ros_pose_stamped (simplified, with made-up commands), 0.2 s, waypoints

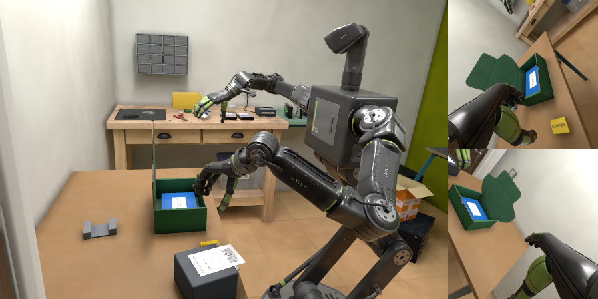R 463 -286 248, 33 -7 -94, 86 43 28, 96, tips 15 -20 118, 21 113 120, 4 114 121, -12 115 117, -28 112 96. L 536 239 150, 33 1 -94, -37 92 -12, 66, tips 15 -6 124, 21 -87 126, 4 -87 125, -12 -88 122, -28 -90 109. Base. Camera 680 984 547, -21 -93 -32, -98 20 5
right_pose: {position: {x: 0.4628, y: -0.2860, z: 0.2484}, orientation: {x: 0.528, y: 0.831, z: 0.063, w: 0.161}}
right_gripper: {position: 0.0960}
right_thumb: {thumb_x: 0.0150, thumb_y: -0.0204, thumb_z: 0.1184}
right_index: {index_x: 0.0210, index_y: 0.1135, index_z: 0.1197}
right_middle: {middle_x: 0.0043, middle_y: 0.1137, middle_z: 0.1208}
right_ring: {ring_x: -0.0122, ring_y: 0.1150, ring_z: 0.1173}
right_little: {little_x: -0.0283, little_y: 0.1122, little_z: 0.0964}
left_pose: {position: {x: 0.5358, y: 0.2395, z: 0.1500}, orientation: {x: -0.196, y: 0.966, z: -0.029, w: 0.165}}
left_gripper: {position: 0.0662}
left_thumb: {thumb_x: 0.0148, thumb_y: -0.0062, thumb_z: 0.1243}
left_index: {index_x: 0.0210, index_y: -0.0874, index_z: 0.1257}
left_middle: {middle_x: 0.0041, middle_y: -0.0875, middle_z: 0.1253}
left_ring: {ring_x: -0.0124, ring_y: -0.0882, ring_z: 0.1216}
left_little: {little_x: -0.0275, little_y: -0.0898, little_z: 0.1090}
base: {forward: 0.0000, left: 0.0000, turn_left: 0.000}

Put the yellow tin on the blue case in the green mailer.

right_pose: {position: {x: 0.4621, y: -0.2854, z: 0.2488}, orientation: {x: 0.528, y: 0.831, z: 0.063, w: 0.161}}
right_thumb: {thumb_x: 0.0147, thumb_y: -0.0197, thumb_z: 0.1180}
right_index: {index_x: 0.0210, index_y: 0.1130, index_z: 0.1200}
right_middle: {middle_x: 0.0043, middle_y: 0.1128, middle_z: 0.1215}
right_ring: {ring_x: -0.0121, ring_y: 0.1147, ring_z: 0.1172}
right_little: {little_x: -0.0283, little_y: 0.1124, little_z: 0.0963}
left_pose: {position: {x: 0.5324, y: 0.2395, z: 0.1259}, orientation: {x: -0.126, y: 0.978, z: -0.014, w: 0.165}}
left_thumb: {thumb_x: 0.0147, thumb_y: -0.0063, thumb_z: 0.1241}
left_index: {index_x: 0.0210, index_y: -0.0876, index_z: 0.1257}
left_middle: {middle_x: 0.0040, middle_y: -0.0877, middle_z: 0.1253}
left_ring: {ring_x: -0.0125, ring_y: -0.0880, ring_z: 0.1216}
left_little: {little_x: -0.0280, little_y: -0.0895, little_z: 0.1088}
base: {forward: 0.0004, left: -0.0006, turn_left: 0.000}
